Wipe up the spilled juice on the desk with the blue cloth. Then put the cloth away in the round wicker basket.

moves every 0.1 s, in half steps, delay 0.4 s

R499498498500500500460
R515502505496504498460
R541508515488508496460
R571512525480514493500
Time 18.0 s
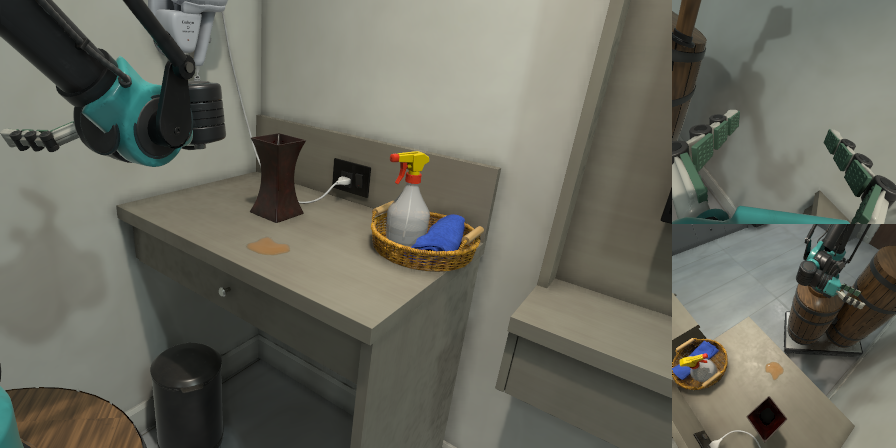C522 R398532424403511523517461591116

R592518533473520490500
R605522540469526488460
R613524542466530486462
R616524542464532487500
R616524542462536488500
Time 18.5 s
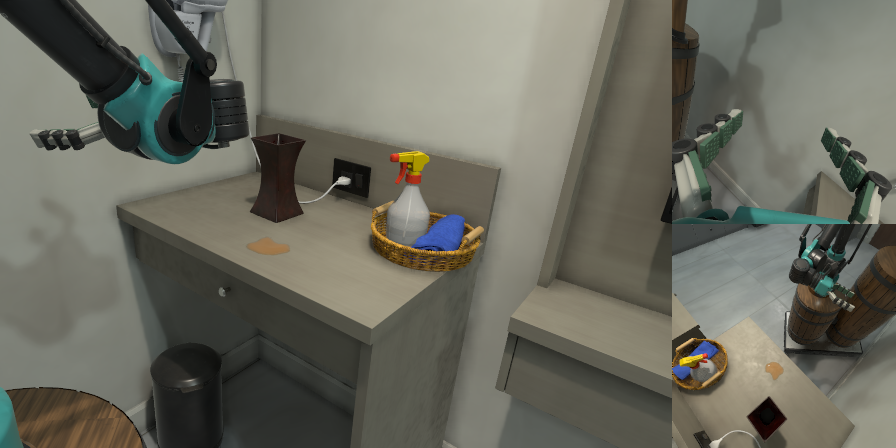C522 R409535428406517529524471593104

R616524542462540488500
R616522542465542488500
R616522542467544487500
R618524541468546489500
R618524541469548488500
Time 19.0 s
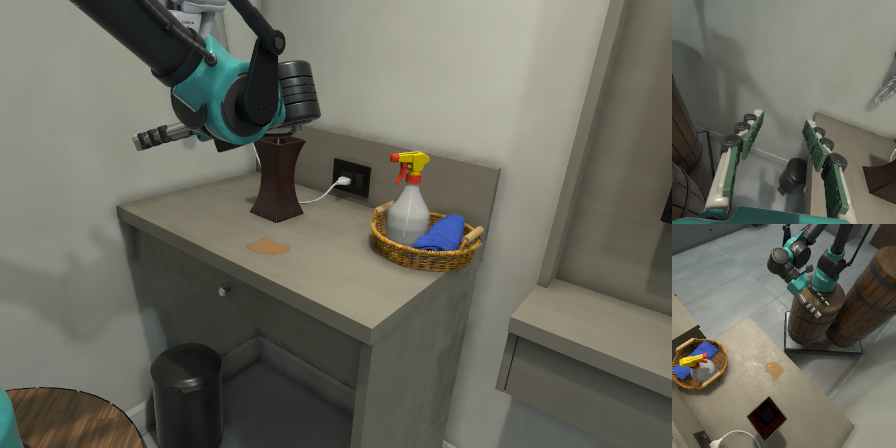C522 R441542439420538546549498587060

R618522541472550489500
R618522541475552489500
R618522541477552488500
R618522541481552488500
R618522541484552489500
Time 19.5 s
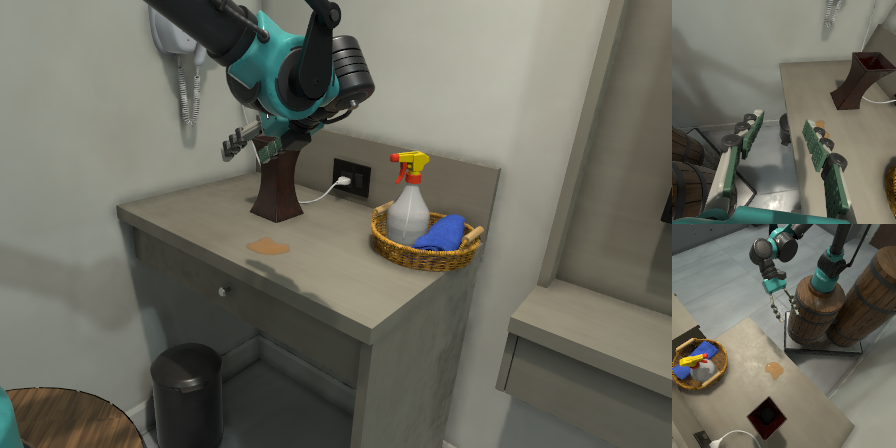C522 R473549450446561558580515558060

R618522541487550489500
R618522541490550487500
R618520541493548488500
R618518541496546489500
R618520541497544488500
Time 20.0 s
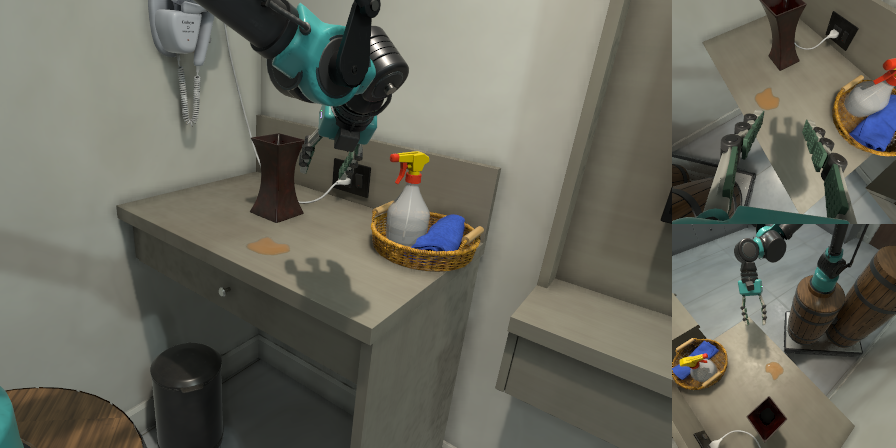C522 R506555461480576562598516512060

R617520540500540488500
R614518539502536487500
R609518538503534489500
R591514532502528492500
R570510523502520492500
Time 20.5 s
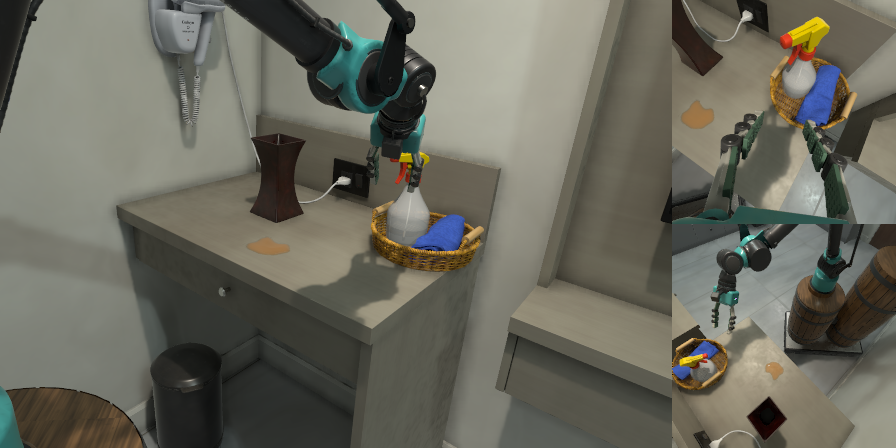C522 R539562471513580559595506470060

R541504515
R516500507502504496500
hold
hold
hold
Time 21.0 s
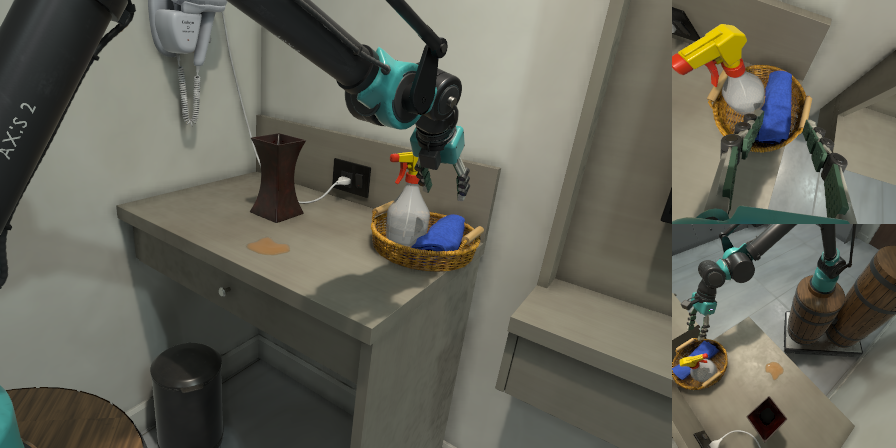C522 R564567479533577554585501448060

hold
hold
R496492498
hold
hold
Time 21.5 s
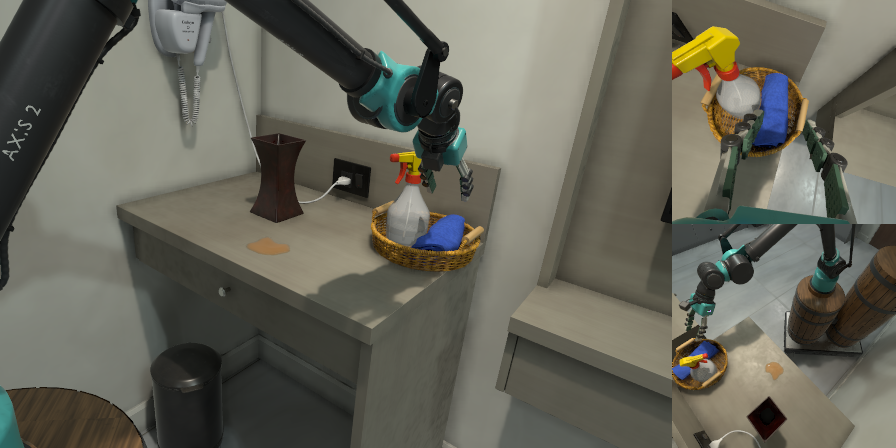C522 R565567480534577555585500447060

hold
R504514511
R511534526
R517554541
R519568547
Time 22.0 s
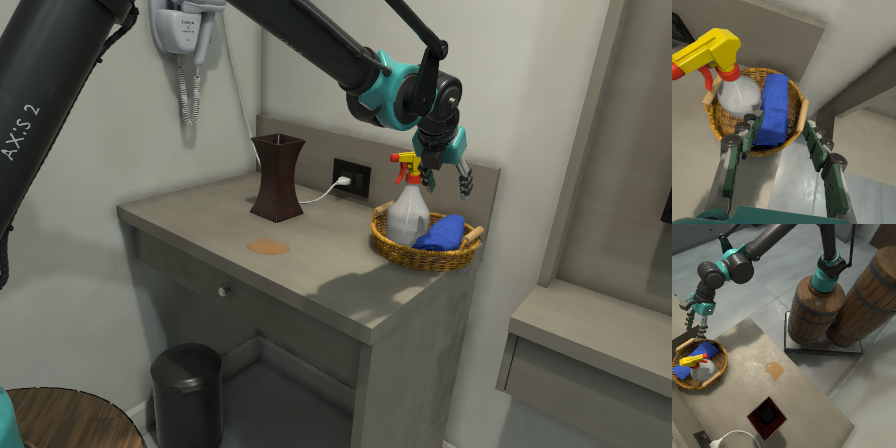C522 R564567480534577555585500447060

R520574549
R520576546
R516574539
R514568531
R510552520
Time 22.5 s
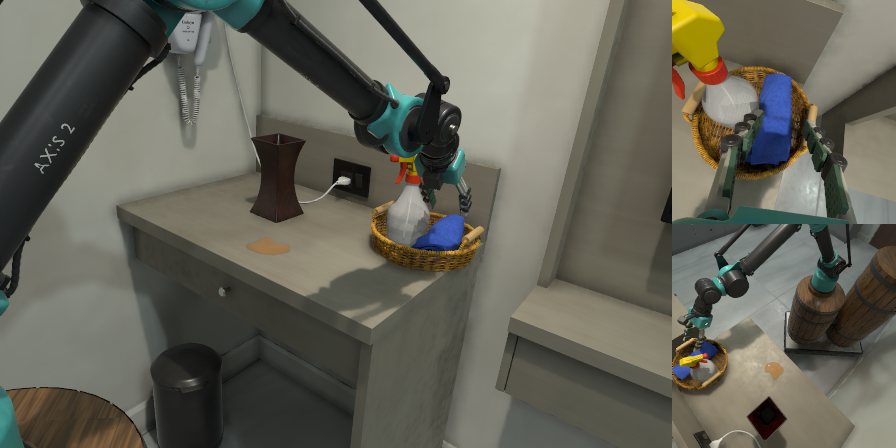C522 R569581490534577555585500447060

R504538511
R500518504
R500502500
hold
hold
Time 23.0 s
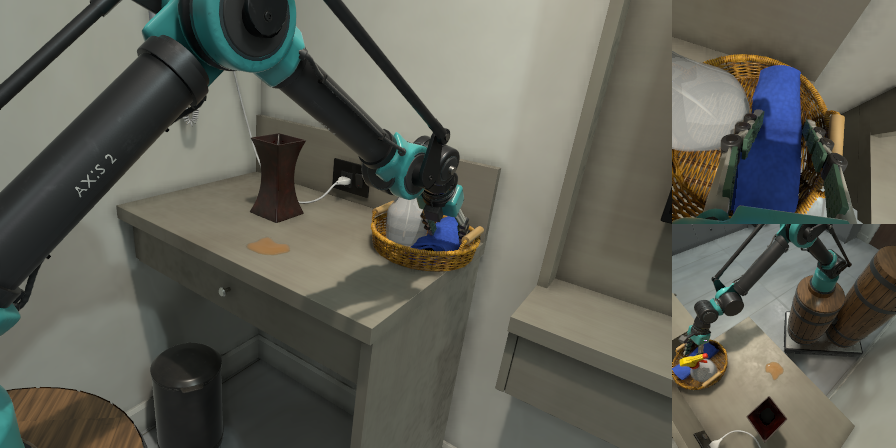C522 R573599499534576555585500447060

R499498498
R499502498
R499506498
R499506498
R499508498
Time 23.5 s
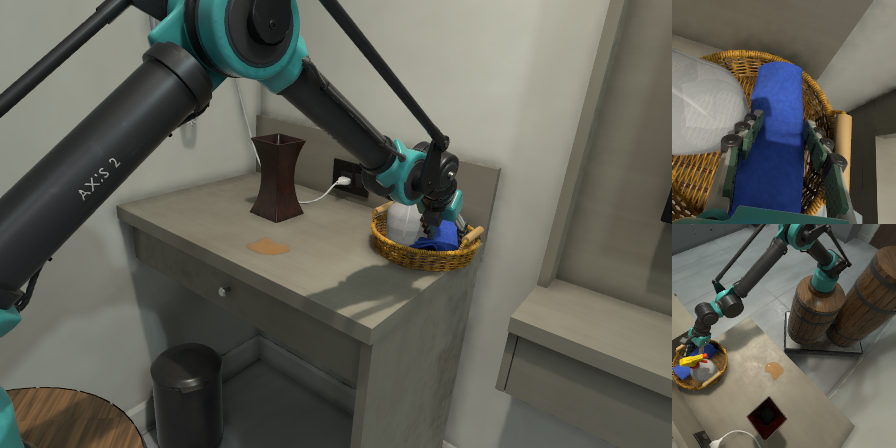C522 R573601499534577555585500447060

R499508498
R499508498
R499496498
hold
hold
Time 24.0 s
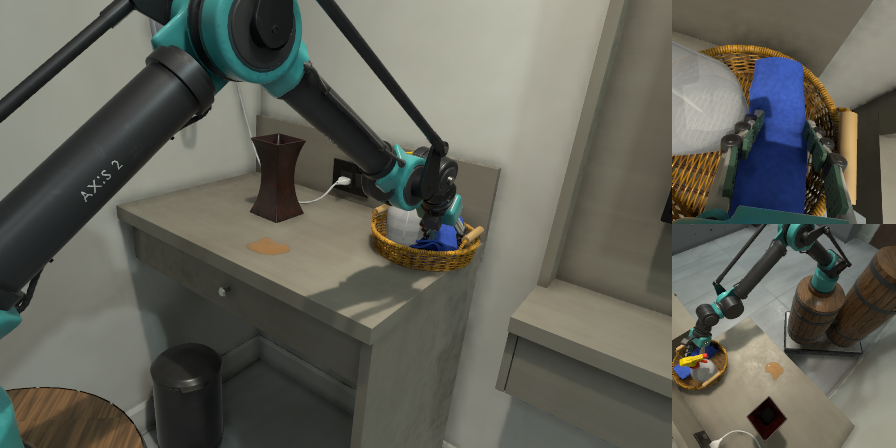C522 R573604499534576555585500447060

hold
hold
hold
R499496498500500500490
R499496498498500501490
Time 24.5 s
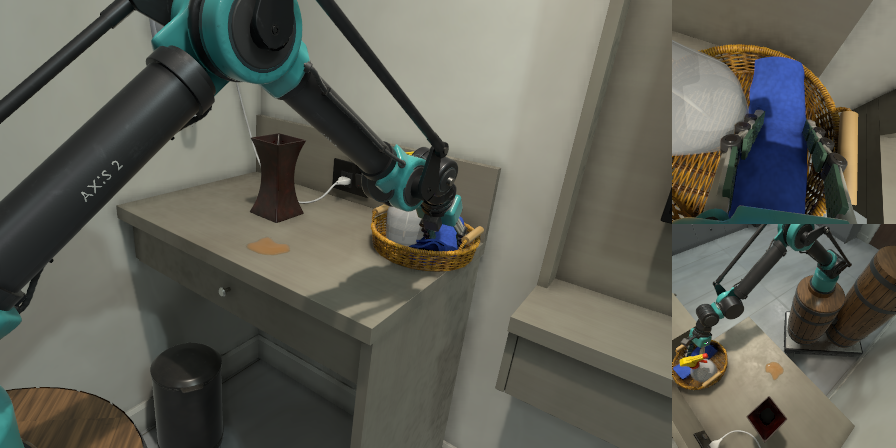C522 R573604499534576555585500447060

R499498498497500499490
hold
R499498498500500500490
R501498497500500500490
R501498497500500500490
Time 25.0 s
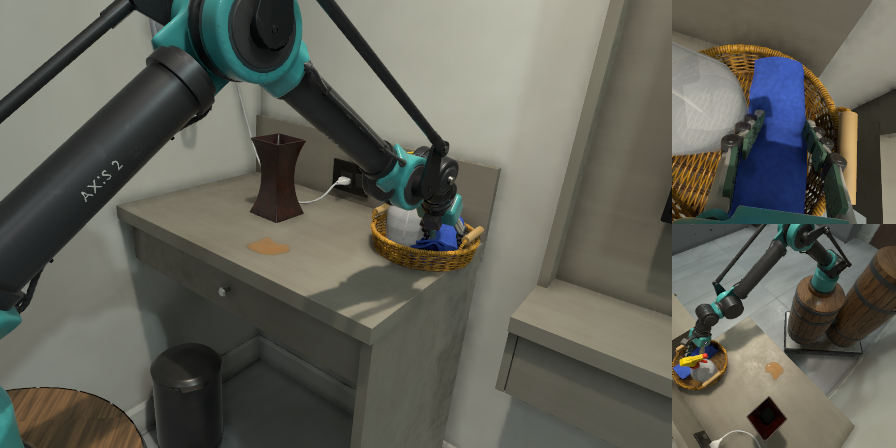C522 R573603499533577554585500447057

R499498498499500498490
hold
R499498498500500500490
R501500497500500500490
R502500499499500498490
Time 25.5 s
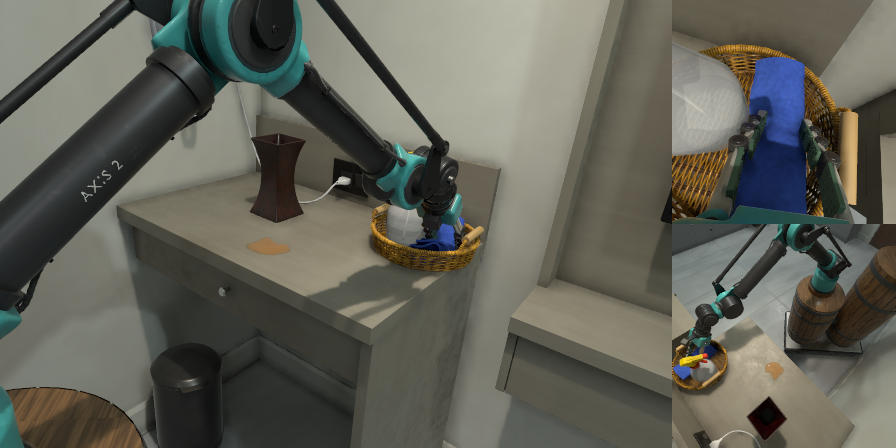C522 R573603499533577554585501447046

hold
R501498497500502500490
R501498497500502500490
R501500497499500498490
R499500498499500498490
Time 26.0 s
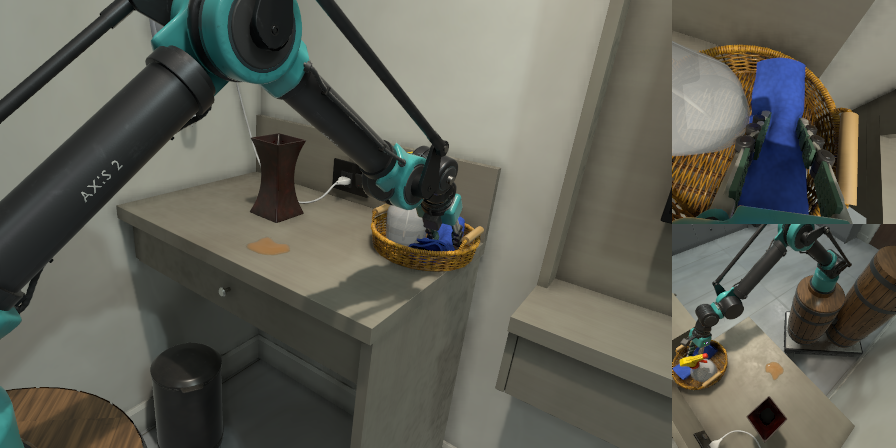C522 R573603499533577555585500447040

R501498497500500500490
R501498497500500500490
R501500497499500498491
R499500498499500498492
R501498497500500500492
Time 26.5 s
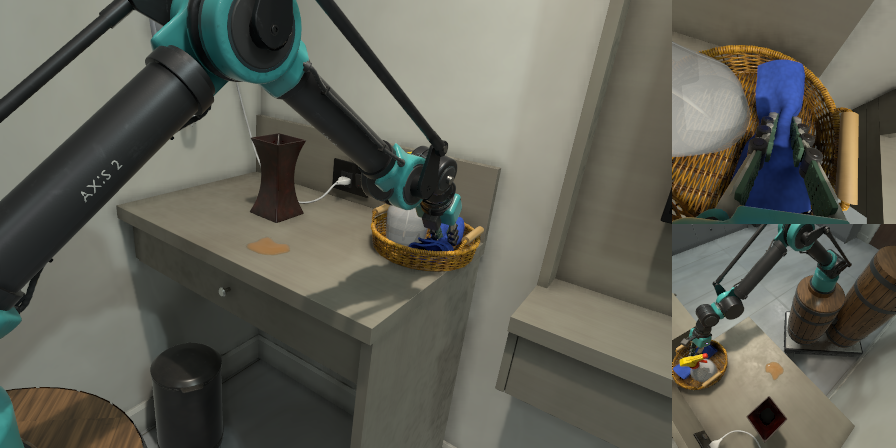C522 R573603499534577554585500447019

R501498497500500500492
hold
hold
R501470497
R499438494
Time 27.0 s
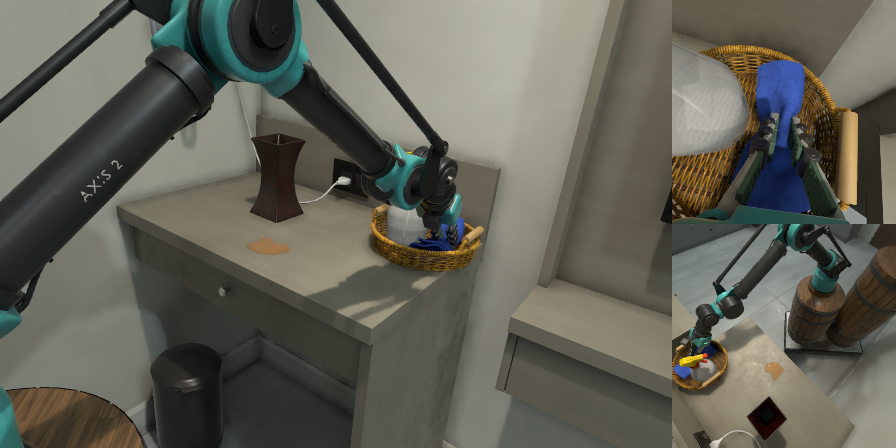C522 R573603499534577555585500447015

R496412489
R493396481
R488392468
R483400452502498499500
R474420434502490499500
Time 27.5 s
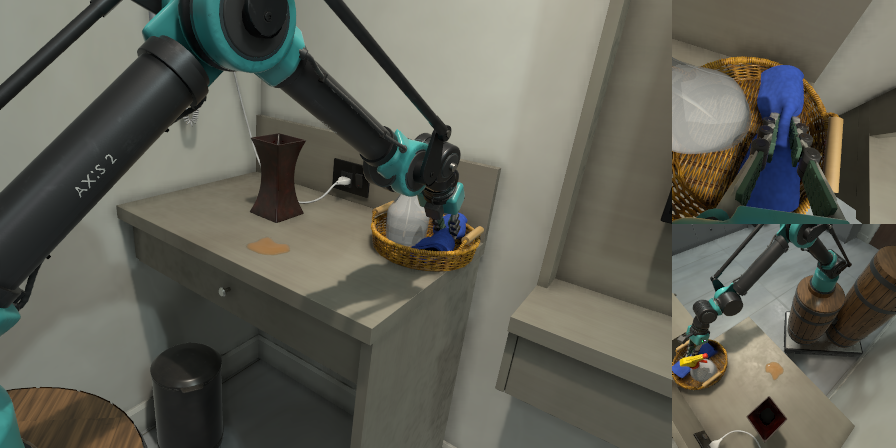C522 R573595499534577554585500447015

R465440418500480500500
R452464412500472500500
R435482415502466499500
R416494429500464500500
R404500445500462500500
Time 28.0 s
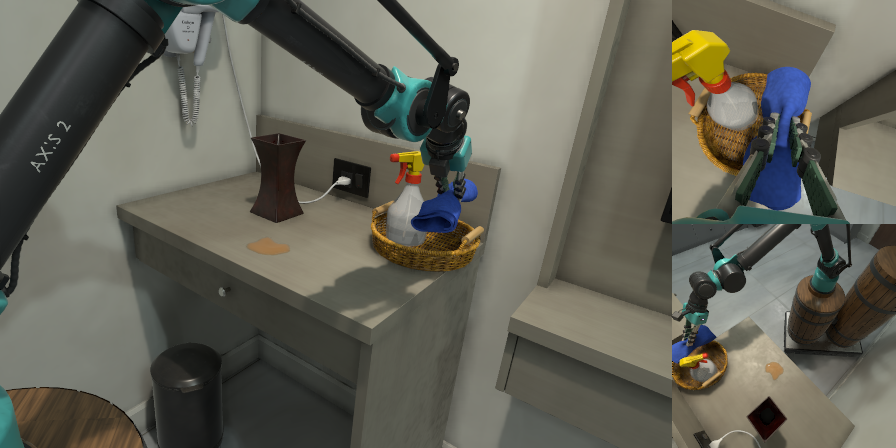C522 R568571486531577556587500451015

R396506462500462500500
R391510474500460500500
R391512486498458501500
R391514493499458503500
R392514499501460502500
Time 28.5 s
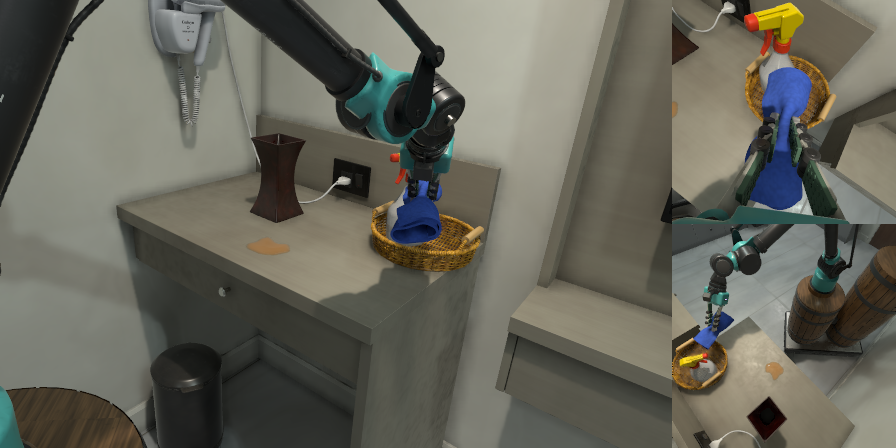C522 R547568468514576564598499480015

R394516505501460502500
R395518516499458503500
R400520527501458502500
R407522544501458502500
R417526559501458502500
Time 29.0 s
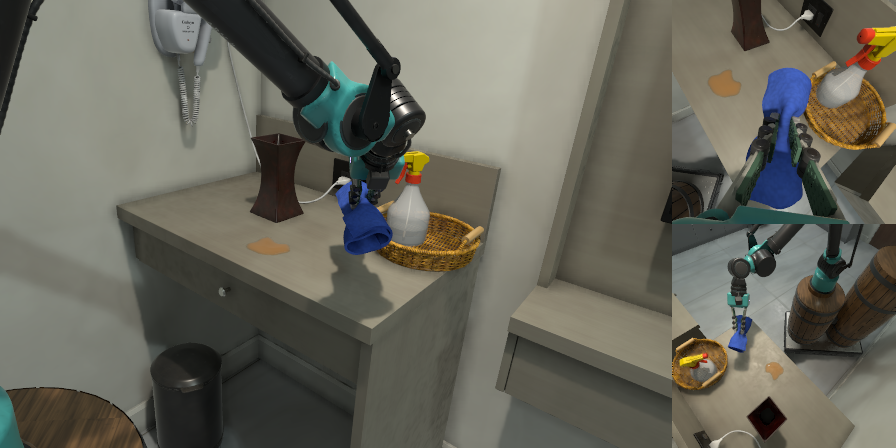C522 R521571465493576565599499512015

R430532574500460500500
R442540582501462502500
R455556576501462502500
R465570563501464502500
R476572542500472500500
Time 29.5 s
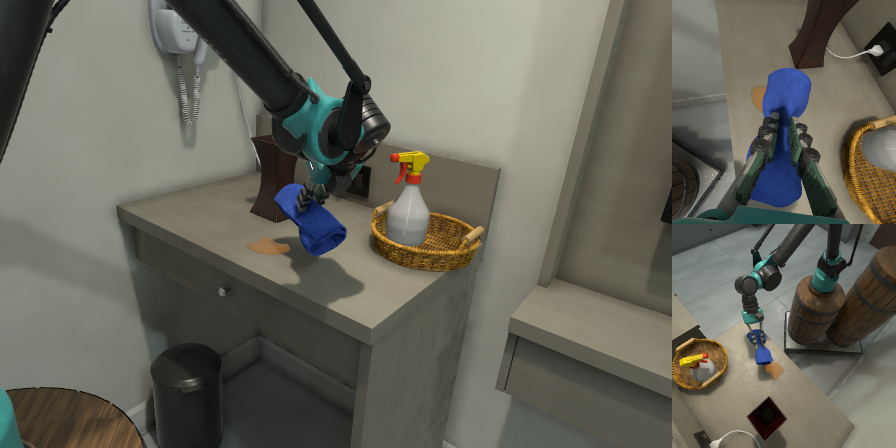C522 R494579477467575557586499550015

R487566524500478500500
R493554511500482500500
R496544505500486500500
R497524499
R499506498
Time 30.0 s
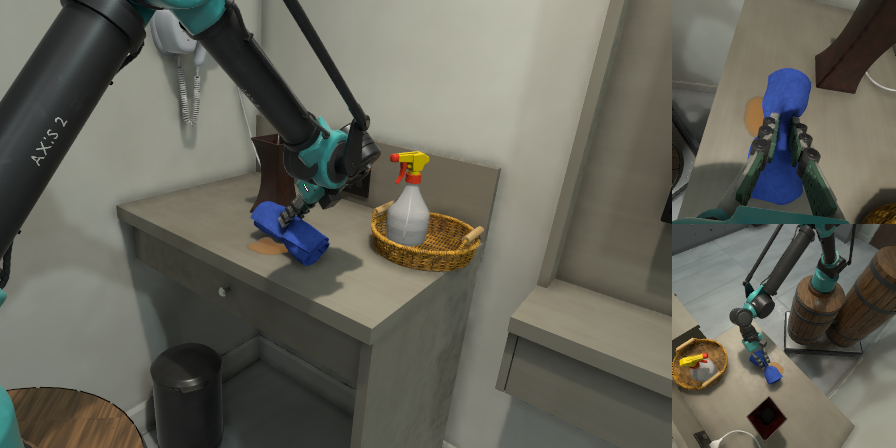C522 R485596494451575545568499573015

hold
hold
R497498502
R488498523
R477498544
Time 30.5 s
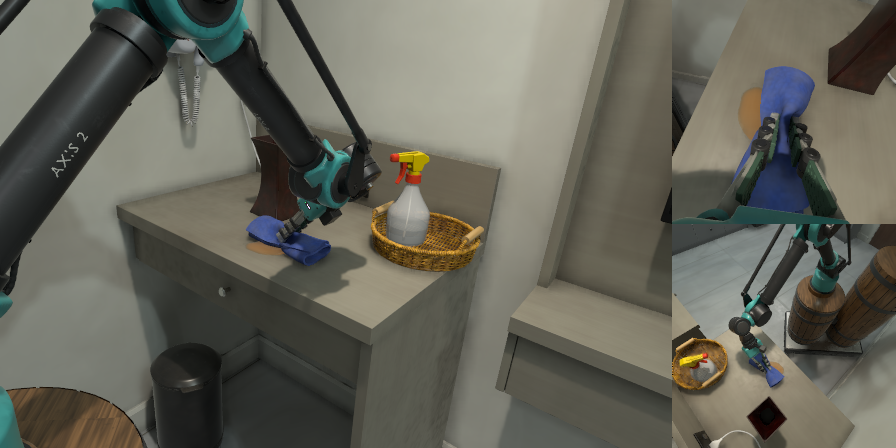C522 R484604495448574542562500578015

R456498543
R438498528
R430498500
R434498474
R446498448
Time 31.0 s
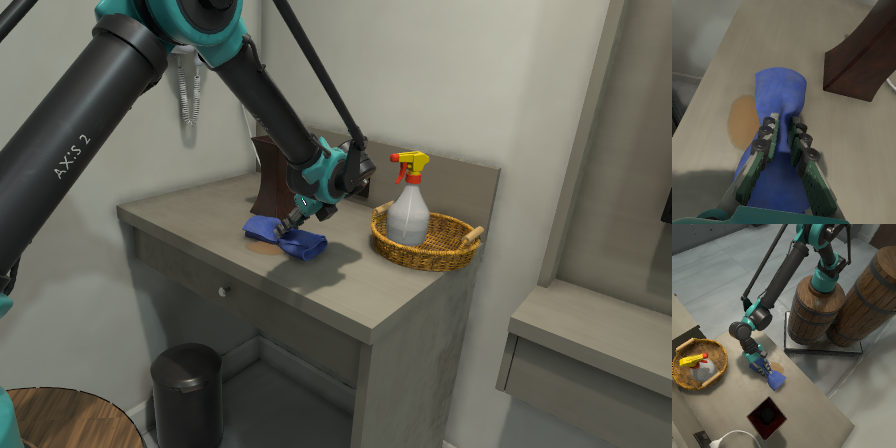C522 R482604500448575541562500578015

R465498434
R496498428
R524498432
R548500452
R566500477
